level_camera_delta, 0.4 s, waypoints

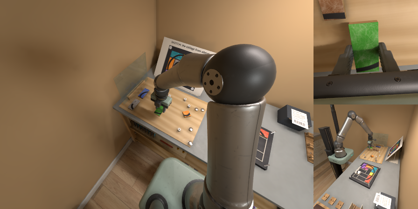R 24 608 391, 0 100 0, 84 0 -54, 41. Base. Camera 690, 0 82 57, 100 0 0

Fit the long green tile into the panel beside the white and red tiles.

R640499455500502499488 B500500500
